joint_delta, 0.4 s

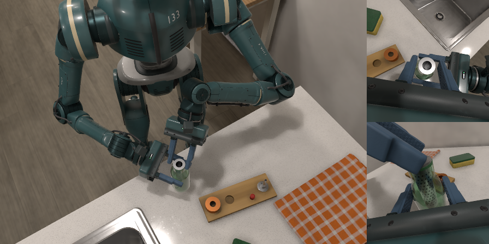R joints 11 23 -31 113 -123 34 -29, 471 0 96, 56 81 -18, 82 -57 0, 57. L joints 58 24 -60 121 -142 87 45, 463 -7 166, 58 -38 -73, -54 -84 1, 42. Torso joints 468. Base. Camera 867 -47 1041, -52 8 -85, 22 98 -4

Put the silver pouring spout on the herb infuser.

R500500500500500500499490 L513496509501514513500505 B500500500
